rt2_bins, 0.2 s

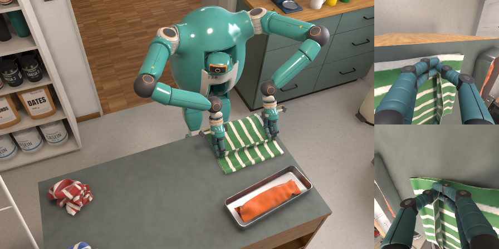R 504 -148 891, 47 -1 -88, -88 1 -47, 0, tips 0 -3 145, 12 -1 145, -12 5 148. L 492 120 890, 47 0 -88, 88 -2 47, 0, tips 0 6 145, 12 -3 146, -12 -5 146. Base. Camera 1281 -576 2101, -62 22 -76, 34 94 -1

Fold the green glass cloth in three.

0 126 128 126 128 125 129 254 128 128 128 128 128 128 128 128 128 126 128 126 128 126 128 255 128 128 128 128 128 128 128 128 128 128 128 128
